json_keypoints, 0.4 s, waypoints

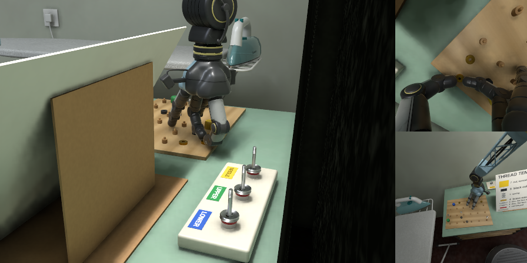R 684 200 778, 0 -1 -100, -62 78 0, 10, tips 0 -21 158, 30 119 161, 0 13 160, -30 121 160. Camera 843 -566 1077, -21 92 -34, 97 23 2
{"arm": {"points": [683.9, 200.5, 897.6, 693.0, 188.1, 777.7, 674.3, 211.6, 777.6], "thumb": [0.0, -20.6, 157.9], "index": [30.3, 119.4, 161.1], "middle": [0.0, 12.7, 160.0], "ring": [-30.3, 121.2, 160.0]}}

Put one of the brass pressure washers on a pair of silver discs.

{"arm": {"points": [683.4, 200.1, 921.6, 689.5, 191.6, 801.6, 677.0, 207.2, 801.5], "thumb": [0.0, -16.6, 157.1], "index": [30.3, 108.1, 168.6], "middle": [0.0, 7.7, 158.3], "ring": [-30.3, 107.9, 169.4]}}
